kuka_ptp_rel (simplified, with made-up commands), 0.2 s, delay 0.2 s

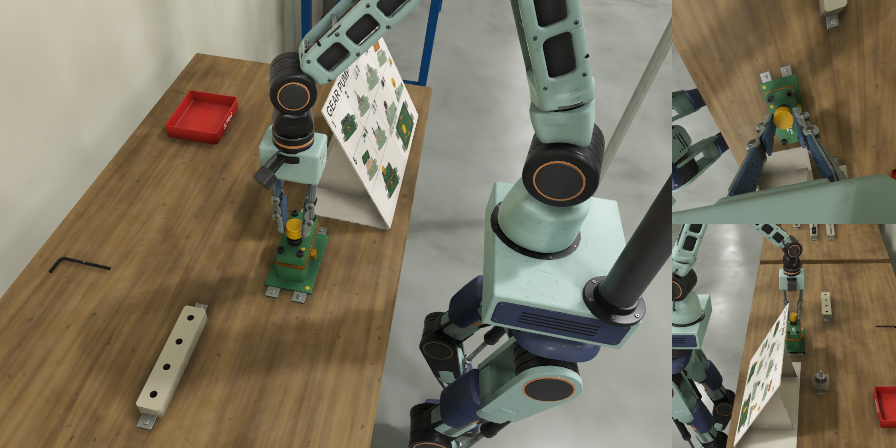R joints 12 19 23 118 -11 44 -71, 441 61 127, 1 0 -100, 100 -1 1, 31. Torso joints 409. Base. Camera 254 703 822, 12 -68 -72, -98 -21 3

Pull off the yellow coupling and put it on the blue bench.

PTP_REL {A1 -1.41, A2 -2.47, A3 1.10, A4 1.16, A5 1.07, A6 1.09, A7 1.89}
GRIP(0.7)
